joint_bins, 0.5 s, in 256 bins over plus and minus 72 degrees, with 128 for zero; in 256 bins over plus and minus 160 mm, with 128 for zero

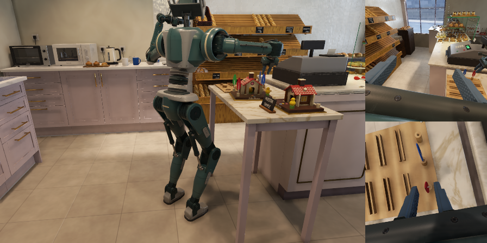R joints 83 47 -82 76 -83 66 -27, 605 -233 988, 28 37 -88, 81 -59 0, 30. L joints 31 63 41 128 -89 83 0, 363 352 1353, 91 -39 -12, -41 -88 -24, 110. Torso joints 417. Base. Camera -1009 -1085 1226, 64 69 -34, 73 -68 -1

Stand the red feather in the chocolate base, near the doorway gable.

124 126 127 126 127 124 127 70 128 128 128 128 128 128 128 255 128 128 128 128
